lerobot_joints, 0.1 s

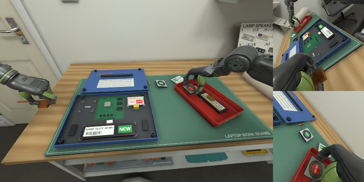R joints 109 76 -102 112 83 -60 22, 478 -328 848, 0 0 -100, 96 28 0, 51, tips 15 12 124, 24 79 125, 6 79 125, -10 43 56, -22 42 51. L joints 76 65 -59 86 118 -94 -67, 442 321 853, 0 -1 -100, 6 100 -1, 19, tips 16 -23 107, 17 -69 108, 6 -45 63, -10 -43 56, -22 -42 51. Torso joints 231. Base. Head -7 43. Camera 103 -10 1206, 72 -9 -68, -12 -99 0
{"right_j1.pos": 109.0, "right_j2.pos": 76.3, "right_j3.pos": -101.5, "right_j4.pos": 111.7, "right_j5.pos": 83.3, "right_j6.pos": -59.8, "right_j7.pos": 22.0, "right_grip.pos": 54, "right_thumb_x.pos": 14.6, "right_thumb_y.pos": 12.4, "right_thumb_z.pos": 124.3, "right_index_x.pos": 23.7, "right_index_y.pos": 78.7, "right_index_z.pos": 125.4, "right_middle_x.pos": 6.3, "right_middle_y.pos": 78.9, "right_middle_z.pos": 125.4, "right_ring_x.pos": -10.5, "right_ring_y.pos": 42.5, "right_ring_z.pos": 55.9, "right_little_x.pos": -22.1, "right_little_y.pos": 42.3, "right_little_z.pos": 50.8, "left_j1.pos": 75.9, "left_j2.pos": 64.6, "left_j3.pos": -59.2, "left_j4.pos": 86.5, "left_j5.pos": 118.4, "left_j6.pos": -94.3, "left_j7.pos": -67.1, "left_grip.pos": 20, "left_thumb_x.pos": 16.4, "left_thumb_y.pos": -22.8, "left_thumb_z.pos": 107.1, "left_index_x.pos": 17.4, "left_index_y.pos": -68.9, "left_index_z.pos": 108.4, "left_middle_x.pos": 6.5, "left_middle_y.pos": -45.1, "left_middle_z.pos": 62.8, "left_ring_x.pos": -10.0, "left_ring_y.pos": -43.1, "left_ring_z.pos": 55.9, "left_little_x.pos": -22.0, "left_little_y.pos": -41.8, "left_little_z.pos": 51.0, "t1.pos": 231.4, "forward.pos": 0.0, "left.pos": 0.0, "turn_left.pos": 0.0, "pan.pos": -7.1, "tilt.pos": 43.0}

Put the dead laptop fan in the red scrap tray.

{"right_j1.pos": 108.2, "right_j2.pos": 76.5, "right_j3.pos": -101.7, "right_j4.pos": 111.2, "right_j5.pos": 83.4, "right_j6.pos": -58.3, "right_j7.pos": 21.0, "right_grip.pos": 38, "right_thumb_x.pos": 15.1, "right_thumb_y.pos": 25.7, "right_thumb_z.pos": 123.2, "right_index_x.pos": 22.7, "right_index_y.pos": 72.3, "right_index_z.pos": 125.3, "right_middle_x.pos": 6.1, "right_middle_y.pos": 72.5, "right_middle_z.pos": 124.2, "right_ring_x.pos": -10.7, "right_ring_y.pos": 42.8, "right_ring_z.pos": 55.8, "right_little_x.pos": -21.4, "right_little_y.pos": 41.4, "right_little_z.pos": 51.4, "left_j1.pos": 76.0, "left_j2.pos": 64.6, "left_j3.pos": -59.2, "left_j4.pos": 86.5, "left_j5.pos": 118.4, "left_j6.pos": -94.4, "left_j7.pos": -67.1, "left_grip.pos": 4, "left_thumb_x.pos": 16.3, "left_thumb_y.pos": -31.6, "left_thumb_z.pos": 103.4, "left_index_x.pos": 18.9, "left_index_y.pos": -58.1, "left_index_z.pos": 103.7, "left_middle_x.pos": 6.5, "left_middle_y.pos": -45.1, "left_middle_z.pos": 62.8, "left_ring_x.pos": -10.1, "left_ring_y.pos": -43.4, "left_ring_z.pos": 55.6, "left_little_x.pos": -21.6, "left_little_y.pos": -41.9, "left_little_z.pos": 51.2, "t1.pos": 231.4, "forward.pos": 0.0, "left.pos": 0.0, "turn_left.pos": 0.0, "pan.pos": -7.1, "tilt.pos": 43.0}
